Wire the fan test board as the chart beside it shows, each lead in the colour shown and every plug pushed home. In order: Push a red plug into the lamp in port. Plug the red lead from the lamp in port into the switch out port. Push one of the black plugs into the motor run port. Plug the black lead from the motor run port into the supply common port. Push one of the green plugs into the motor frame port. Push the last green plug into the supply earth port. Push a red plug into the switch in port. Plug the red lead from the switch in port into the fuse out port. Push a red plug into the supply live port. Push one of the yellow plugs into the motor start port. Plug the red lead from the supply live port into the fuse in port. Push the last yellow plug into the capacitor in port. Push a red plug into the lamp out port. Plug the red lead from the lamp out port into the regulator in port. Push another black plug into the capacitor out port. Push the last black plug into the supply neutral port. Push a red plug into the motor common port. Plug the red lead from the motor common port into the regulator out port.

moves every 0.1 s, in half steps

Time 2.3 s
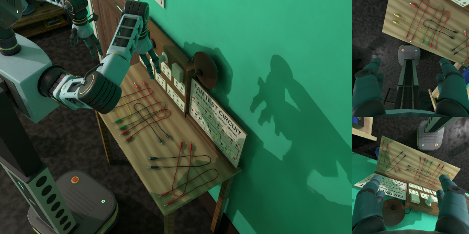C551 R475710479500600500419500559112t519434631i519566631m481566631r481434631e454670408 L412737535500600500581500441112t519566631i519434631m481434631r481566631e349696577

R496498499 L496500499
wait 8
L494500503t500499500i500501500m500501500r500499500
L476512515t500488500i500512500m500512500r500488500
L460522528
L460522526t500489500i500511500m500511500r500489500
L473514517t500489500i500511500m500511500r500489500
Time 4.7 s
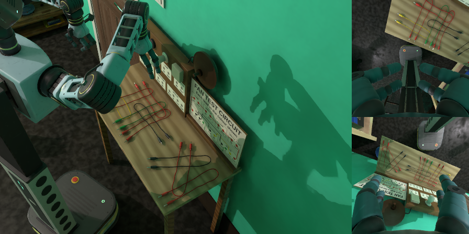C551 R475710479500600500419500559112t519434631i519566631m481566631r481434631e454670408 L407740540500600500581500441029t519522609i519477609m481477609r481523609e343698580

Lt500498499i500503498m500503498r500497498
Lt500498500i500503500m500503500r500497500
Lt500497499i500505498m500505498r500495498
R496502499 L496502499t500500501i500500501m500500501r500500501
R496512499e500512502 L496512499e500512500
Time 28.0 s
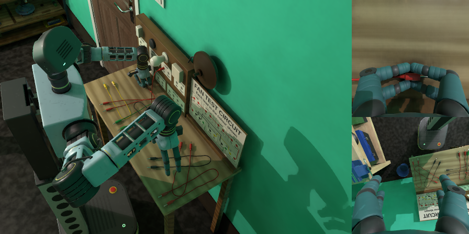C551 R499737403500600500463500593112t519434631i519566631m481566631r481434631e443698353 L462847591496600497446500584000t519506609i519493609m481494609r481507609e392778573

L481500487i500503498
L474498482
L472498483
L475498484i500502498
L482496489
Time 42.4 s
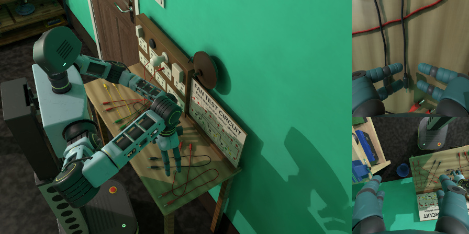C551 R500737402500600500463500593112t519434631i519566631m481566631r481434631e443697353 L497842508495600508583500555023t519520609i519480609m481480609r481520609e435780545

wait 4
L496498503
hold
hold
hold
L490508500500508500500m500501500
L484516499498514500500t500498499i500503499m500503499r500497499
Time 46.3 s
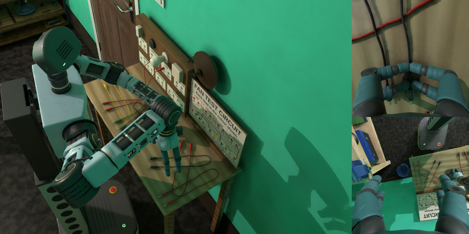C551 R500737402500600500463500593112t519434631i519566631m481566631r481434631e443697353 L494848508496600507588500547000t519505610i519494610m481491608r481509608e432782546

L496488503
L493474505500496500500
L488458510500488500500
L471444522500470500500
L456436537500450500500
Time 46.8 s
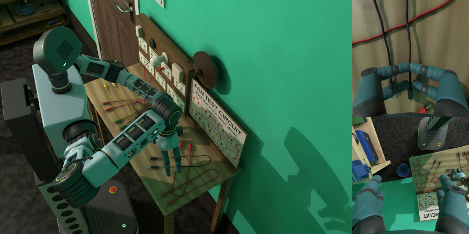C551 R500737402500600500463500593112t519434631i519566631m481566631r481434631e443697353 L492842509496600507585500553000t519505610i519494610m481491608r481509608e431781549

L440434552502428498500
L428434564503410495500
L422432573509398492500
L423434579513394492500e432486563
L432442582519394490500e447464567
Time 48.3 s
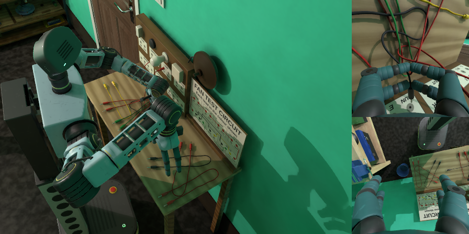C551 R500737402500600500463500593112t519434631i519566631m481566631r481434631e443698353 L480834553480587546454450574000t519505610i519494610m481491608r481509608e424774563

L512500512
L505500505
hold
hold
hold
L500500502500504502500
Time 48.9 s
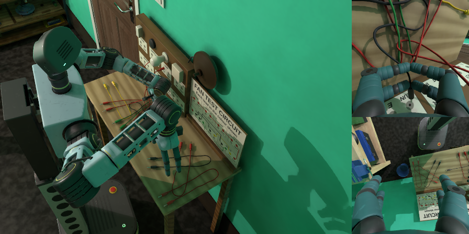C551 R500737402500600500463500593112t519434631i519566631m481566631r481434631e443698353 L482834554480586546454450573000t519505610i519494610m481491608r481509608e425774563

L505500505499508504500
L510498508497510505500
L514498512497510505500
L514498512
L516496511
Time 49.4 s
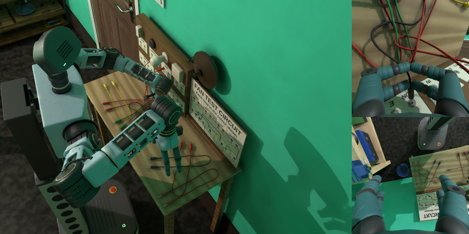C551 R500737402500600500463500593112t519434631i519566631m481566631r481434631e443698353 L484834556480586546459450576000t519505610i519494610m481491608r481509608e426773562

L516494509
L518490507502502498500
L520490509
L523492512
L521496512
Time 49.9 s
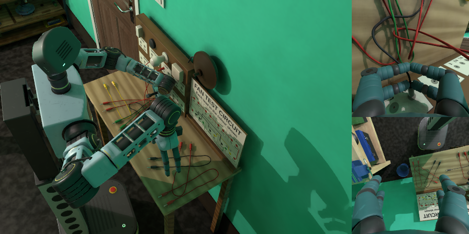C551 R499737402500600500463500593112t519434631i519566631m481566631r481434631e443698353 L488833557481586547460449576000t519505610i519494610m481491608r481509608e429772561

L516498511
hold
hold
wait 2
Lt500498498i500504497m500501499r500498499
L501500504t500505499i500497498m500496500r500503500
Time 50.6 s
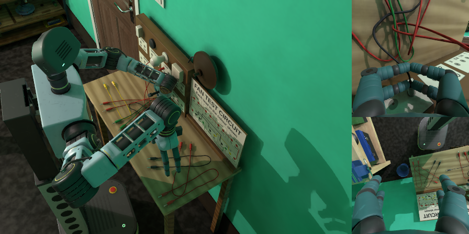C551 R499737402500600500463500593112t519434631i519566631m481566631r481434631e444698353 L489833558481586547460450576000t519505610i519494610m481491608r481509608e430772560

L498500502t500512499i500489499m500491501r500509501
L496500499t500513499i500487499m500489501r500511501
L489500494t500510500i500487500m500491501r500510501
L481498487i500491499r500505500
L474492482i500493500m500498500
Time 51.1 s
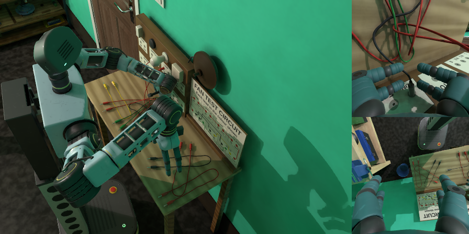C551 R500737403500600500463500593112t519434631i519566631m481566631r481434631e443698353 L489833558481586547460450576023t519519609i519480609m481480609r481520609e429772561

L474488478t500501500i500499500
L472478471496502499500
L472468460490508500500i500502500
L469454445479520498500i500502500e475486529
L467442431467534496500e471470540
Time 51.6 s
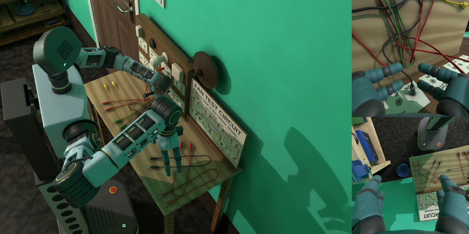C551 R500737402499600500463500593112t519434631i519566631m481566631r481434631e443698353 L483828551484588544463454580025t519520609i519479609m481480609r481520609e425772564

L467440419455550498500e467466543
L471448410447564502500
L480476404449576508500
L494506401455586510500
L506540399464592513500
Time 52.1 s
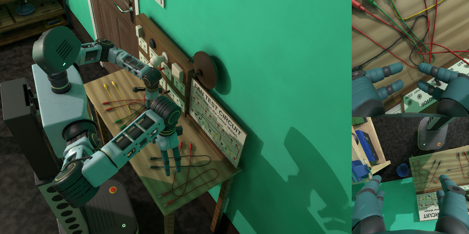C551 R499737403500600500463500593112t519434631i519566631m481566631r481434631e443698353 L479821533496598518504482598024t519520609i519480609m481480609r481521609e421768570

L514564400472598513500
L518574397480600512500
L517574395486600511500
L516566397489594508500
L515556406492582503500
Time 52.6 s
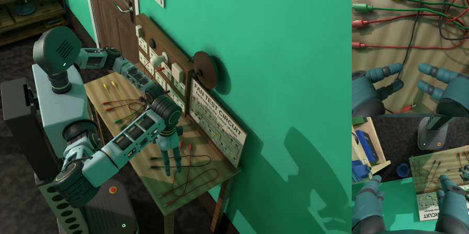C551 R500737402500600500463500593112t519434631i519566631m481566631r481434631e443697353 L482834512494600508566498575024t519520609i519480609m481480609r481521609e429773560

L512546424496562501500
L508536446498542498500
L506526466500524498500
L503516483
L501508492
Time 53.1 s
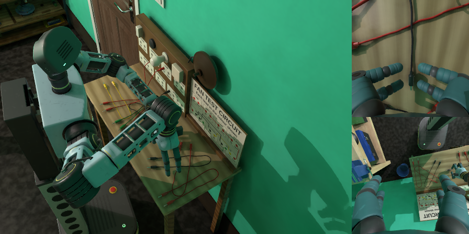C551 R500737402500600500463500593112t519434631i519566631m481566631r481434631e443697353 L484841501496600508585500553024t519520609i519480609m481480609r481521609e434775552

hold
hold
hold
L496506509t500496500i500504500m500504500r500496500
L493514516498498500500t500498499i500502499m500503499r500497499
L491524520t500497500i500503500m500504500r500496500
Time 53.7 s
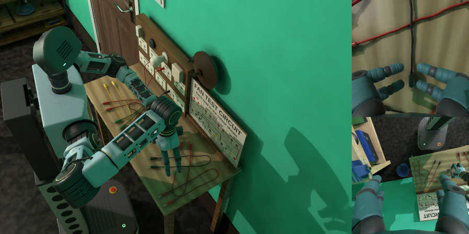C551 R500737402500600500463500593112t519434631i519566631m481566631r481434631e443697353 L484843501496600508585499552019t519518609i519482609m481482609r481518609e434776552

L491530516t500499499i500502499m500502499r500498499
L494528509t500500501i500500501m500500501r500500501
L495522505t500499499i500502499m500502499r500498499
L498512502500500500500t500500501i500499501m500500501r500500501
Lt500498499i500502499m500503499r500497499
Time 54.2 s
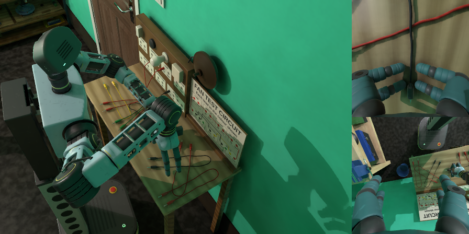C551 R500737402500600500463500593112t519434631i519566631m481566631r481434631e443697353 L483847503495600507585500553017t519517608i519484608m481484608r481516608e432777553

Lt500498499i500504499m500503499r500496499
Lt500500501i500500501m500499501r500500501
Lt500501501m500498502
Lt500501501r500503502
Lt500495500i500504500m500503502r500497502
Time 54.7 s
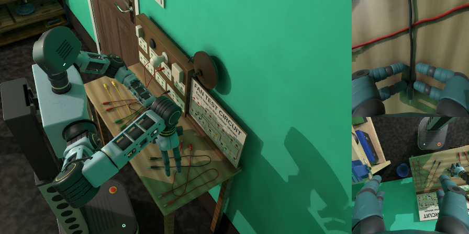C551 R500737402500600500463500593112t519434631i519566631m481566631r481434631e443697353 L483848503495600507585500553016t519516609i519484609m481486607r481514607e432777553

Li500505500
Lt500495500i500505500m500504502
Lt500495500i500505500m500504501r500496501
Lt500495500i500505500m500504501r500496501
Lt500495500i500505500m500499501r500501501
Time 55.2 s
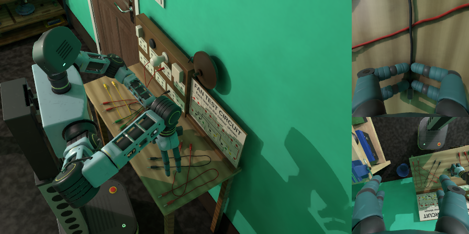C551 R500737402500600500463500593112t519434631i519566631m481566631r481434631e443697353 L483847503496600507585500553000t519508609i519491609m481491609r481509609e432777553

Lt500496500i500505500
Lt500500499i500501499m500501499r500499499
Lt500498498i500503497m500505498r500495498
Li500504497
hold
L496502501i500503498
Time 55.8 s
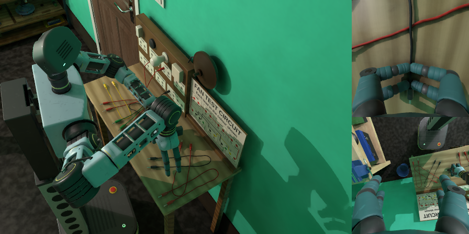C551 R500737402500600500463500593112t519434631i519566631m481566631r481434631e443697353 L483848503496600507585500553000t519506609i519494609m481491608r481509608e432777553

hold
hold
L496496501
L496488503
L493474507500498500500
L488460514500492500500
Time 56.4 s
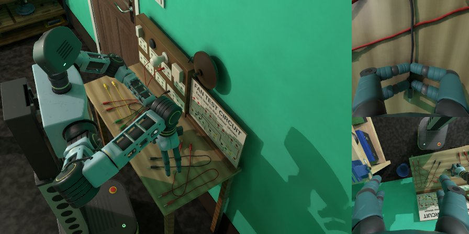C551 R500737402500600500463500593112t519434631i519566631m481566631r481434631e443698353 L483845504495600507585500553000t519506609i519494609m481491609r481509609e432777553

L473450531500482500500
L457446551498472500500
L438448572498460498500
L425450589498450498500
L417454601498442498500
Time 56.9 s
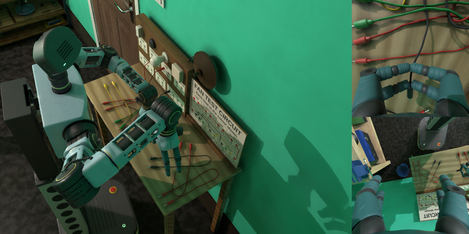C551 R500737402499600500463500593112t519434631i519566631m481566631r481434631e443698353 L473835516496600504569500572000t519506609i519494609m481491609r481509609e423773565

L412456608498438498500
L411460610498438498500
L411462610498436498500
L413464610498436498500
L413464612500436498500
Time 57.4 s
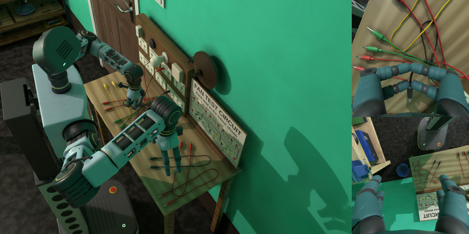C551 R500737403500600500463500593112t519434631i519566631m481566631r481434631e443698353 L457827538497600500532501595000t519506609i519494609m481491609r481509609e398764580

L415464611499436496500
L417466611499436496500
L427474611501438496500
L438484613502440498500
L456500616502444498500
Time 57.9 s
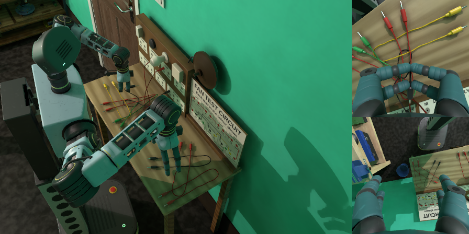C551 R499737403500600500463500593112t519434631i519566631m481566631r481434631e444697353 L442822561500600500489500599000t519506609i519494609m481491609r481509609e374746584

L476516620502448498500
L495534625502450498500
L507546625502452498500
L516550621504456497500
L525548613503462495500
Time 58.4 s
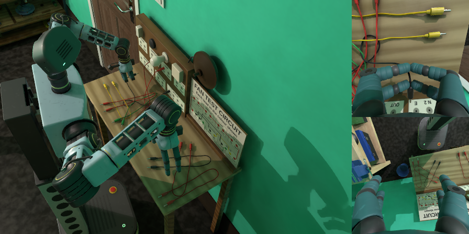C551 R500737403500600500463500593112t519434631i519566631m481566631r481434631e444697353 L443830586501600500457501590000t519506609i519494609m481491609r481509609e371744584

L532538598504472497500
L537526581504480497500
L539514556
L535506536e533520502
L526502520502498500500e529510503
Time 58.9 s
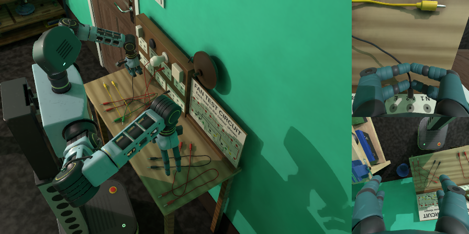C551 R500737403500600500463500593112t519434631i519566631m481566631r481434631e443697353 L451834600502600501447501585000t519506609i519494609m481491609r481509609e379751584

L514500510e514502501
hold
hold
L500498500
hold
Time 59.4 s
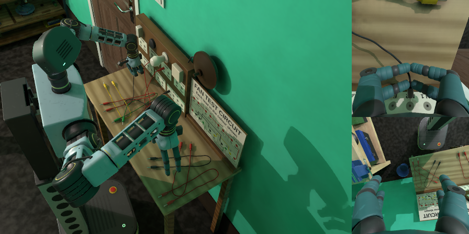C551 R499737403500600500463500593112t519434631i519566631m481566631r481434631e443698353 L452834600502600501446500584000t519506609i519494609m481491609r481509609e381751584

hold
hold
hold
hold
hold
L499498496
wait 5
L502498502
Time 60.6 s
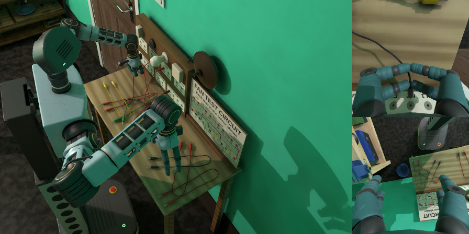C551 R499737403500600500463500593112t519434631i519566631m481566631r481434631e443698353 L452834600502600501446500584000t519506609i519494609m481491609r481509609e381751584

L505496505502500498500
L512496508502502498500
L516496511
L519496513
L521496514
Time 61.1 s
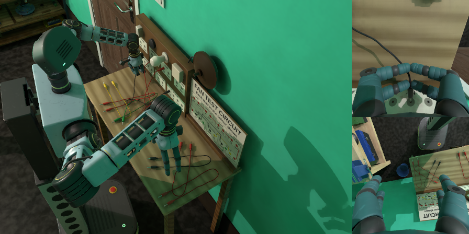C551 R499737403500600500463500593112t519434631i519566631m481566631r481434631e443698353 L455834602503600502447500585000t519506609i519494609m481491609r481509609e383752584

L521496516
L523496514
L521496512
L519498513
hold
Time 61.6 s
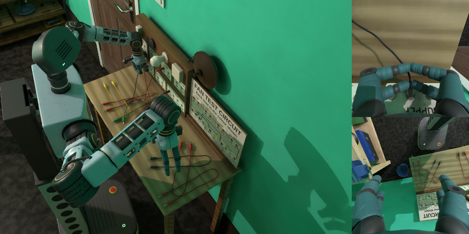C551 R499737403500600500463500593112t519434631i519566631m481566631r481434631e444697353 L458833604503600502447500585000t519506609i519494609m481491609r481509609e387754584

hold
hold
hold
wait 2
L502500502t500502500i500499499m500500499r500500499
L500500498t500509500i500492500m500494500r500506500
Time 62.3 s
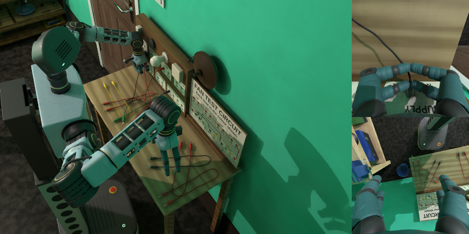C551 R499737402500600500463500593112t519434631i519566631m481566631r481434631e444697353 L459833605503600502447500585000t519506609i519493608m481491609r481509609e388754584

L497500496t500513500i500487500m500489500r500511500
L490498492i500488501m500489501r500511501
L483496487
L475490484t500503500m500497500r500503500
L470484479m500499500
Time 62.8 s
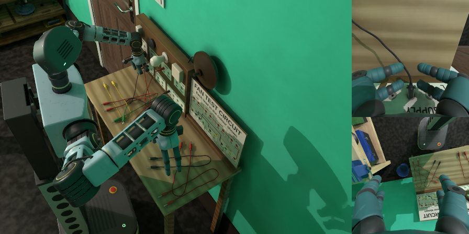C551 R500737403500600500463500593112t519434631i519566631m481566631r481434631e443698353 L458833604504600502447500585023t519519609i519481609m481480609r481520609e385753584

L461474475500508500500
L453466468498518502500
L440454460498540502500
L428446452499560504500
L422444443499582506500
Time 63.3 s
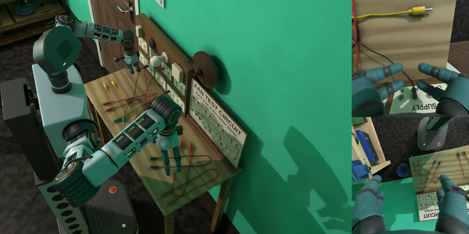C551 R500737403500600500463500593112t519434631i519566631m481566631r481434631e443697353 L448826597503600502463499593024t519520609i519480609m481480609r481520609e374745584

L422450433497598507500
L440464420498608509500
L461482410499612508500
L485502399499614508500
L504518389501614508500
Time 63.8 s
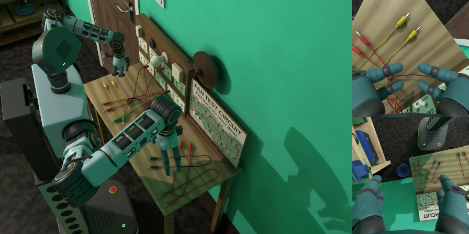C551 R499737403500600500463500593112t519434631i519566631m481566631r481434631e444697353 L437820582500600502533498594024t519520609i519480609m481480609r481520609e366737582

L517526383501614508500
L524528380503614506500
L528530377505614505500
L528530377505612503500
L528538377504604501500e573574501
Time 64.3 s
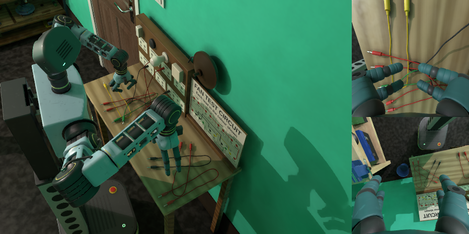C551 R500737403500600500463500593112t519434631i519566631m481566631r481434631e444697353 L441826558498600506591500541024t519520609i519480609m481480609r481520609e375748584

L525544383504594501500
L520556397504574499500
L513562414504554499500
L504562436502532500500
L500552455
